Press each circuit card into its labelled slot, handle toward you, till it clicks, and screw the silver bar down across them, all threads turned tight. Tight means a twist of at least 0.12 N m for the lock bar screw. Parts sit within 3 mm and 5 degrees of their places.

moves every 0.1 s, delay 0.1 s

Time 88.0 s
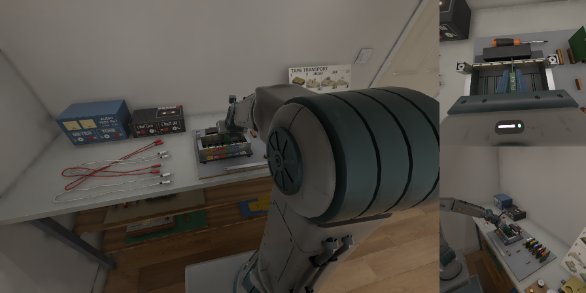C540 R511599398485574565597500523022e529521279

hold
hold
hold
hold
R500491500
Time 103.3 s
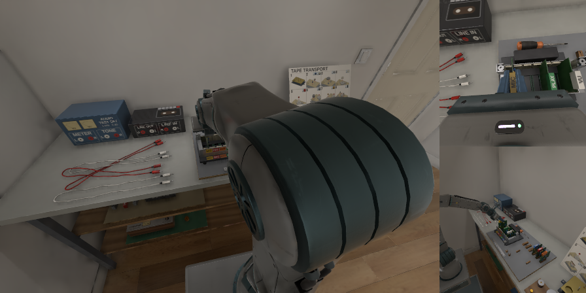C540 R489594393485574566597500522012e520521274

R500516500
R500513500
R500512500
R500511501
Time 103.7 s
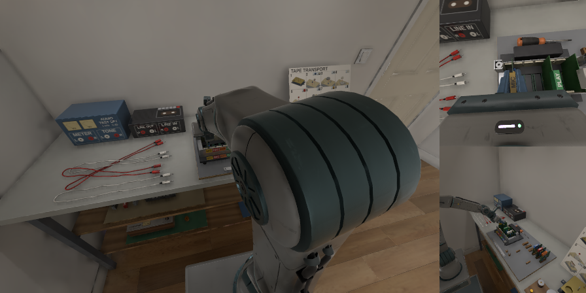C540 R489598393485573566597500523012e521521277

hold
hold
hold
R500503500
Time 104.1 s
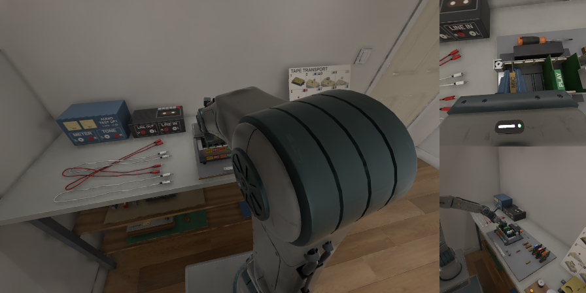C540 R489599393484573566597500523012e521521277

R500501500499500500510
R500500500499500500507
hold
hold
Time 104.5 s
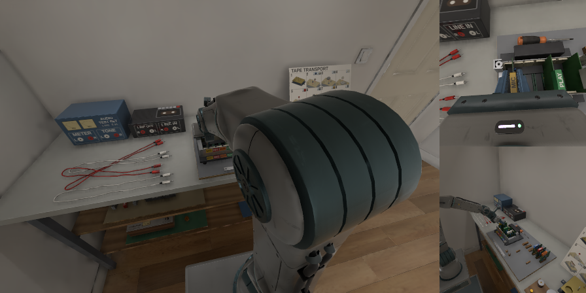C540 R489599393484574566597500523019e521521276

hold
hold
R500490500
R502480501
R513472506
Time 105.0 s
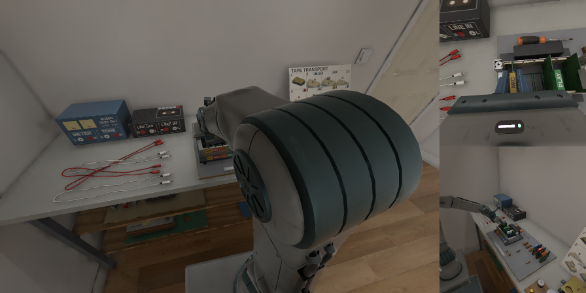C540 R489596393485574566597500523019e521521275

R526472513500500500505
R541482520
R550495524
R555504526
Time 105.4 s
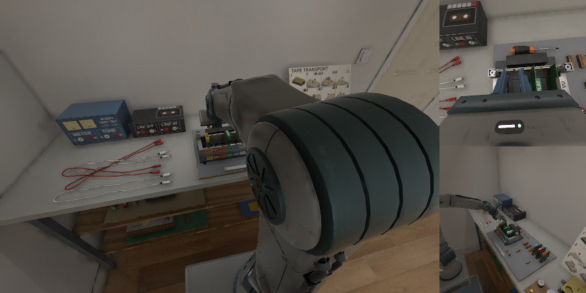C540 R501588398485574566597500523024e528521278

R555505527501500500500
R553504526
R553504526
R554504526e536506524
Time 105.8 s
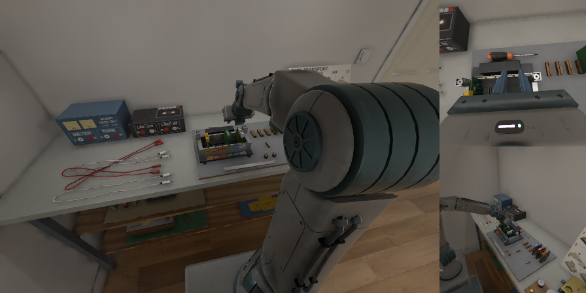C540 R520589408484573566597500523024e536521285

R554504526e539508524
R554504526
R553504526
R553504526
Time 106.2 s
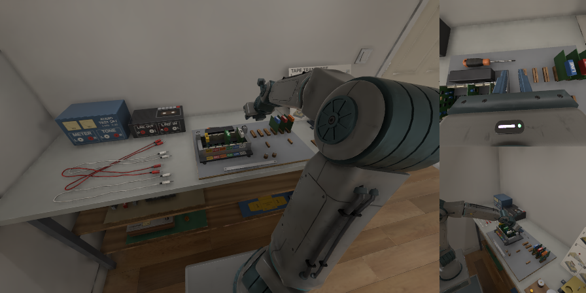C540 R541591418484573566597500523024e551524294

R554504526501500500500
R553504526
R550504525
R540503520
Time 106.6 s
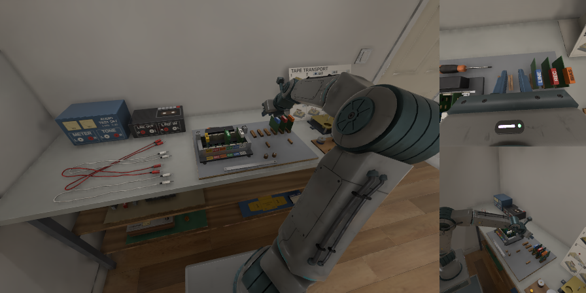C540 R563592429484573567597500523024e566531304

R527502513
R513500506
hold
hold
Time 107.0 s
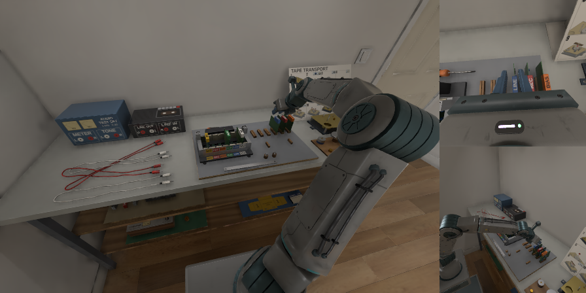C540 R576593435484573567597500523024e573536309

hold
R500500500
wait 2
R500508500
R501517499
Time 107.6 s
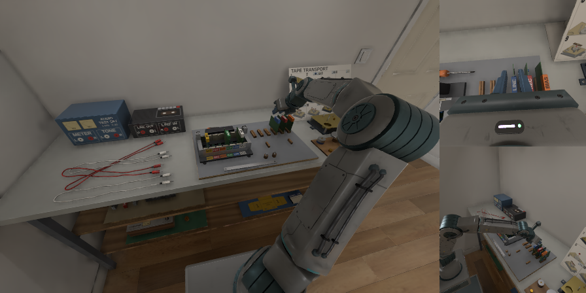C540 R576593435484573567597500523024e573536309

R501523499
R501521499
R500513500
hold
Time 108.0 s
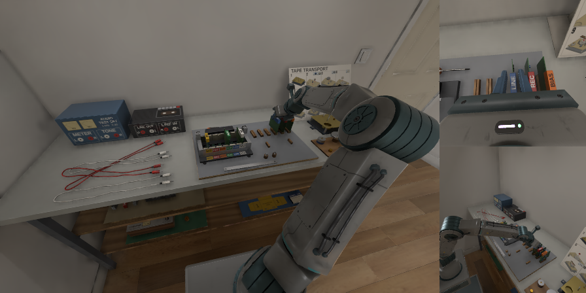C540 R576601435484573567597500523024e575537310

R499500500
R499500500500500500476
hold
hold
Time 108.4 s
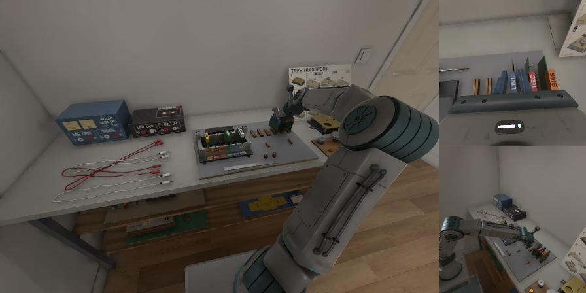C540 R576602435484573567597500522012e575537311

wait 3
R500490500
R500479500
R500462500
R499452499
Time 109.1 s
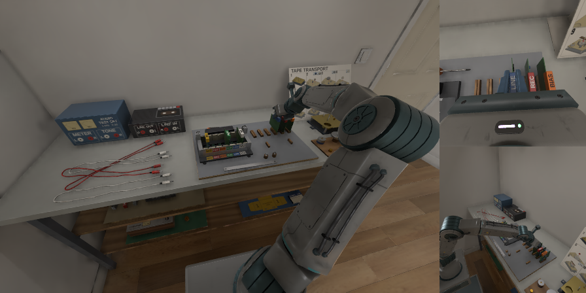C540 R576597435484573567597500523012e573536309

R492446495
R482450489
R468466481e477483478
R457484474e472481472
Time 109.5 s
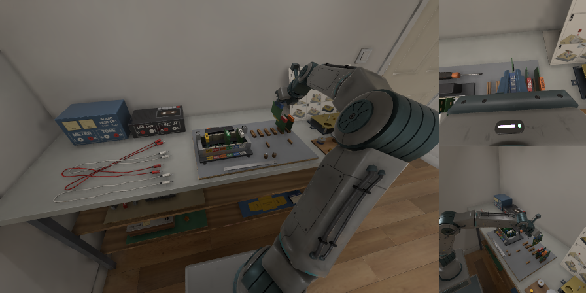C540 R571577432484573567597500523012e565531304

R452496469e467481468
R450499468
R450500469
R450500469
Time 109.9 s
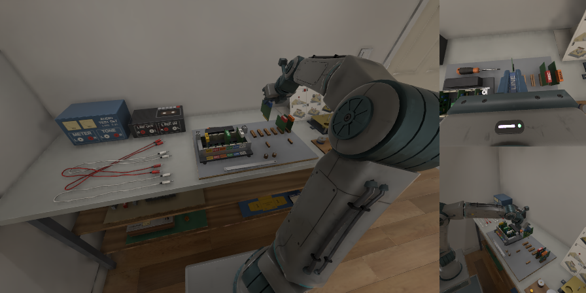C540 R554574421485572567597500523012e555525294

R450500469
R450499469
R451500469
R453502471
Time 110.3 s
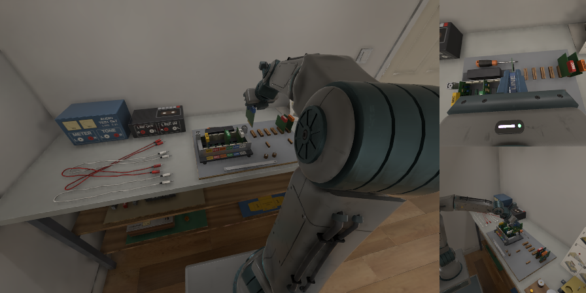C540 R532574407485573567597500523012e530521279

R465513478
R479524487e483502490
R492528494500500501500
R497524498
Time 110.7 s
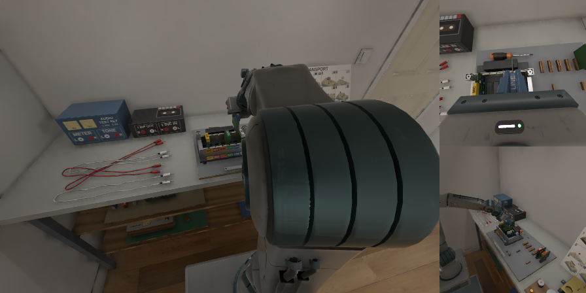C540 R519581400484573567597500523012e521521274

R499514500
hold
R500500500
hold
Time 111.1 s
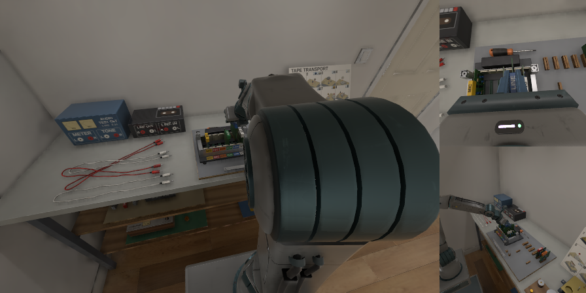C540 R518586399484573567597500523012e522521275

hold
hold
hold
R500503500499500499500
R500508500
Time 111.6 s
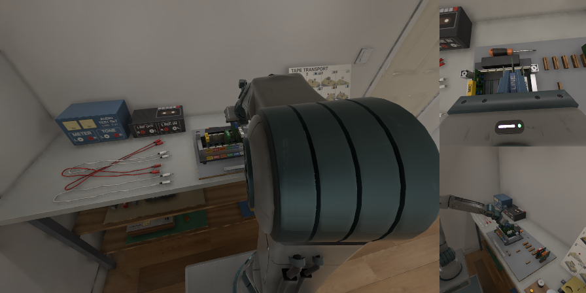C540 R518586399484573567597500523012e522521275

R500514500
R501518500
R500520499
R500522499499500500500
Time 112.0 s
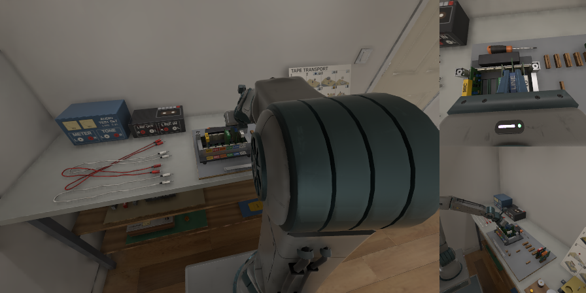C540 R519592400485573567597500523012e525521277

R500521500
R500518500
R500514500
R500514500
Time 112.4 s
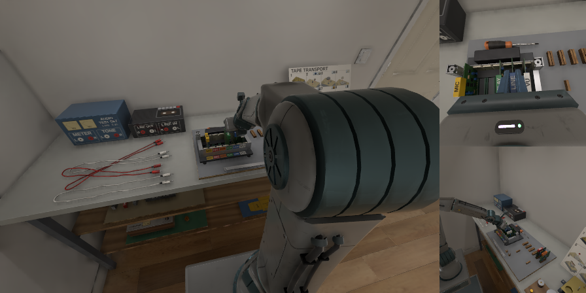C540 R518597400485573567597500523012e528521279

R500512500
hold
hold
R500504500
R500501500499500500510
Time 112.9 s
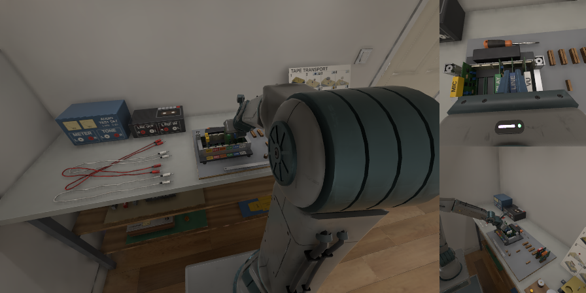C540 R518599400485573567597500523012e529521280

R500500500499500500507
hold
hold
hold
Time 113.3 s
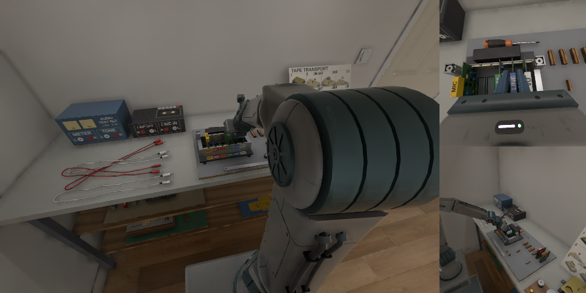C540 R518599399485573566597500523019e529521280

hold
R501492500
R502482501
R509473505
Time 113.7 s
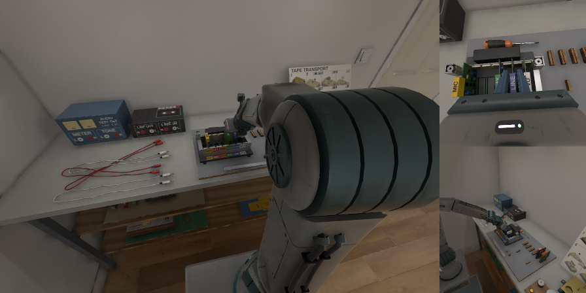C540 R519597400485573566597500522019e529521279

R519472511500500500505
R534482519
R544495524
R549504527
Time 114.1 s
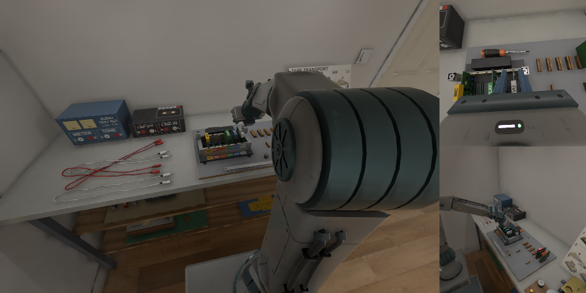C540 R531588406485574566597500522024e535521283

R549505528e551507526
R547505527
R549504528
R547504527501500500500
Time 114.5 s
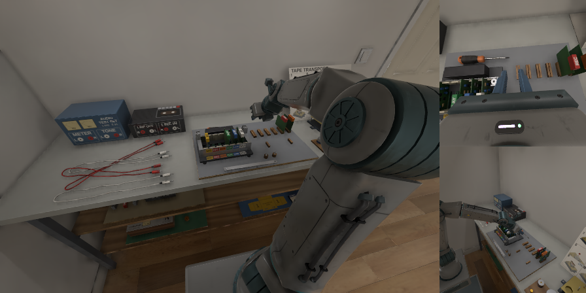C540 R548590416485573566597500522024e550523290

R548505527
R549505527
R548505528
R547504527501500500500
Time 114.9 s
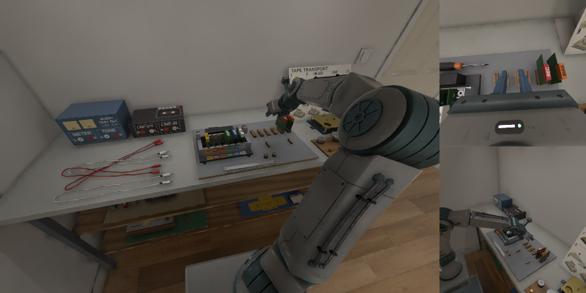C540 R570592428485573567597500522024e568531303

R544503525
R535503519
R523502514
R511501507
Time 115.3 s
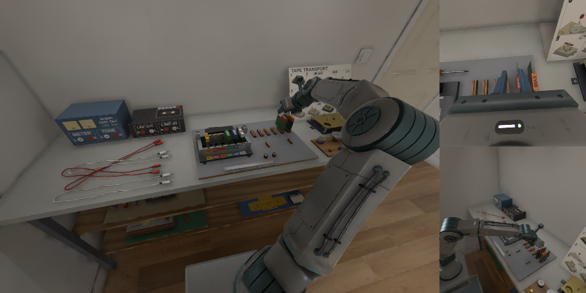C540 R584593436484572567597500523024e577539311

hold
hold
hold
hold
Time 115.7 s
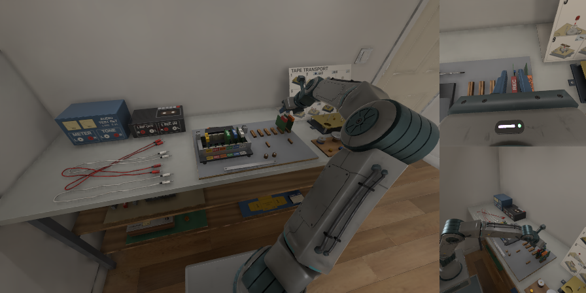C540 R585593437485572567597500522024e578539312

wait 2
R500508500
R501516499
R501522499500500501500
R501520500
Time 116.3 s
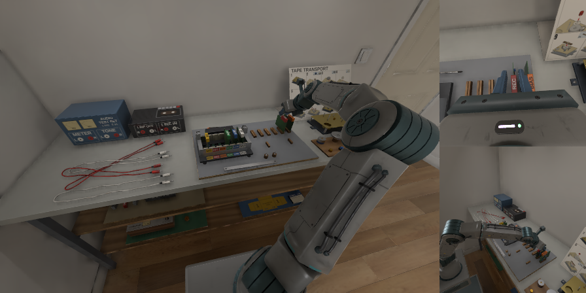C540 R585597437485572567597500522024e578540312

R500513500
hold
hold
R500499500500500500476
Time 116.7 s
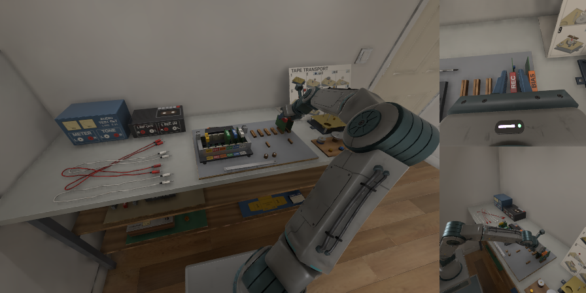C540 R585602437484572568597501522024e580541312

hold
hold
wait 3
R500491500
R500480500
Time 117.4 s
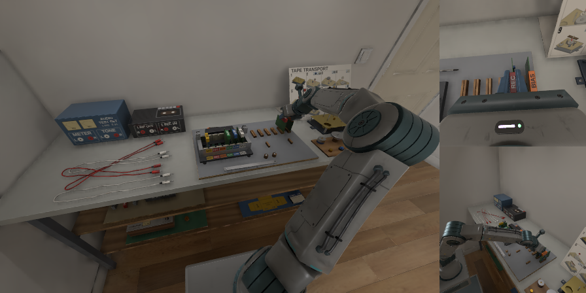C540 R585601437484572567597501522012e580541312

R500464500
R498453500
R492448497
R483451492
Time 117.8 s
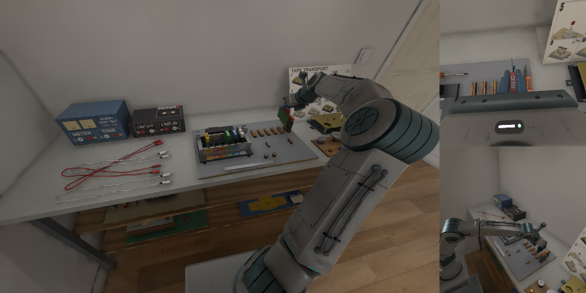C540 R584584436484572567597501522012e575538311

R469466485
R457481479
R450494476
R449498475e470481473
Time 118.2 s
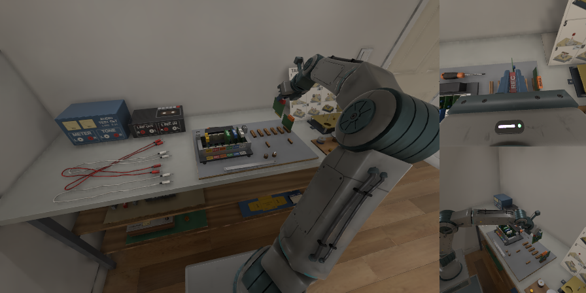C540 R569574429484572568597500522012e564530302

R449500475e469483474
R449500475e466485474
R449500475e463487475
R449500475e461489475
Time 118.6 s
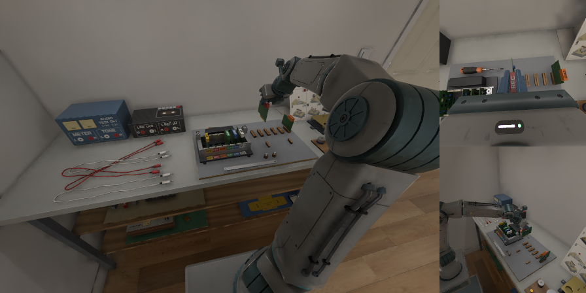C540 R548574419484572568597500522012e551523292

R449499475
R449499475
R448500475
R448500475
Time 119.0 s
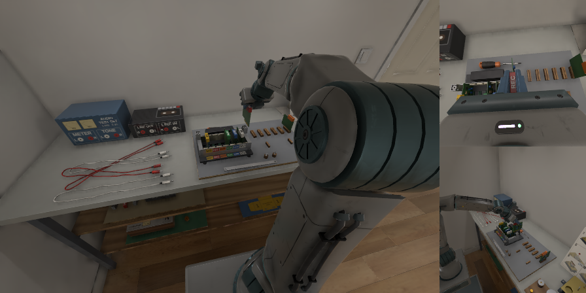C540 R528575409484572567597500523012e534521282

R448499476
R450499476e462503475
R450500476
R452503477
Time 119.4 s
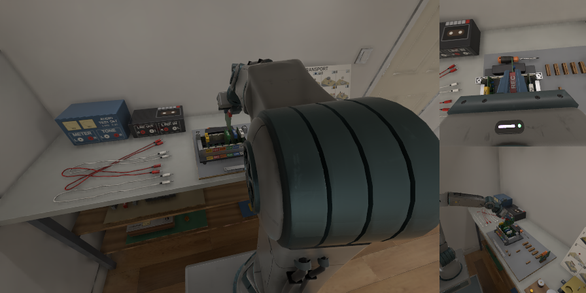C540 R507575399484572567597500523012e519522272

R464514483
R480525490
R492528497
R498523499
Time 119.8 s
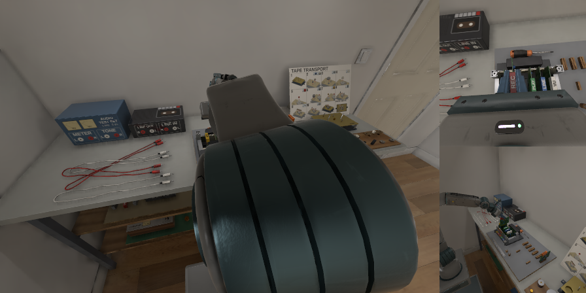C540 R496583394484573567597501523012e514523269

R500513500
R501505500
hold
hold
hold
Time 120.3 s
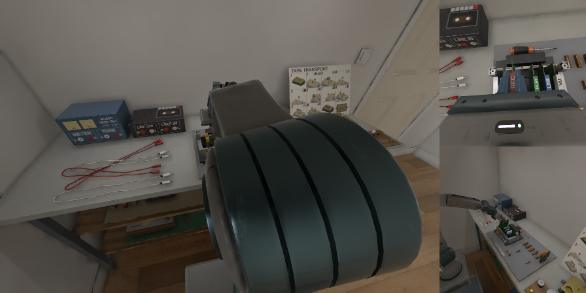C540 R497586394484573567597501523012e515522270

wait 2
R500504500
R500508500499500499500
R500514500
R500517500e500500506
R500520500
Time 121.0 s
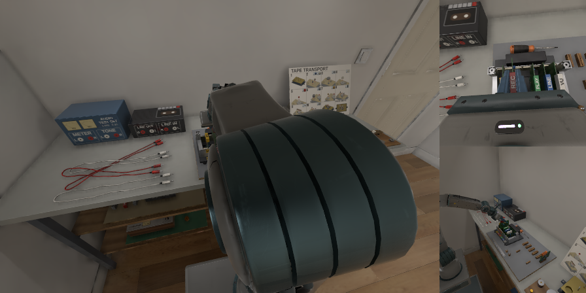C540 R496590394484573566597500523012e516522271

R500521500
R500521500
R500517500
R500513500
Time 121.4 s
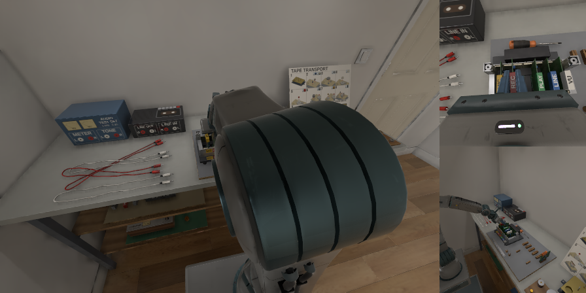C540 R496597394484573567597500523012e518522274

R500512500
R500511500
hold
hold
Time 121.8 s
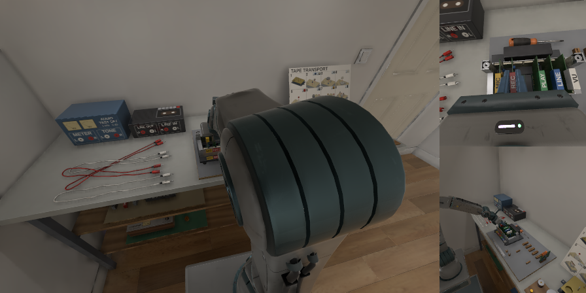C540 R496599395484572567597500523012e518522275

R500504500
R500501500499500500510
R500500500499500500507
hold
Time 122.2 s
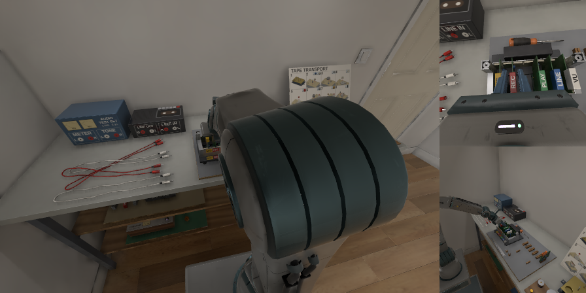C540 R496599394484573567597500523022e518522275

hold
hold
hold
R500490500
R502480501
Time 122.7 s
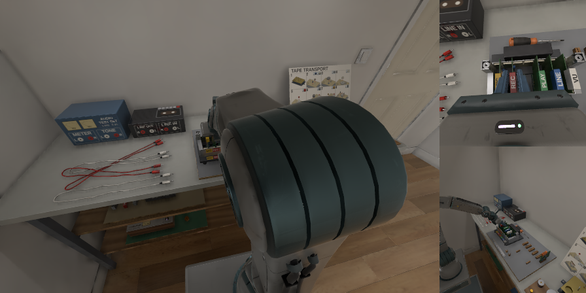C540 R496598394484573566597500523019e518522274

R512472506
R526473512500500500505
R541483519
R550495522
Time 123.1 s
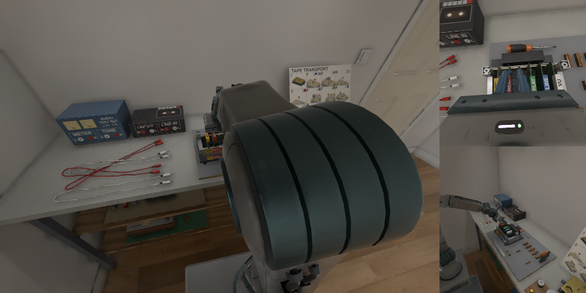C540 R503588397484573566597500523024e522521275

R555503525
R556504525
R555504525
R554504524
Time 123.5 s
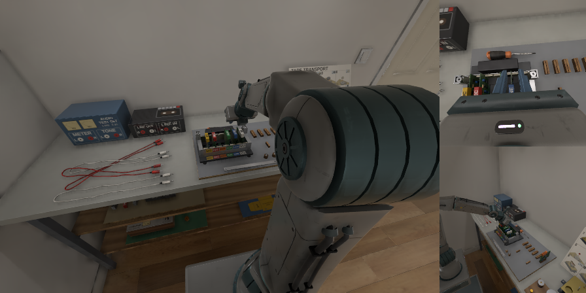C540 R525589407484573566597500523024e538521285

R554504524e544507522
R554503524501501500500e544510521
R555503525e542512521
R554504525501500500500
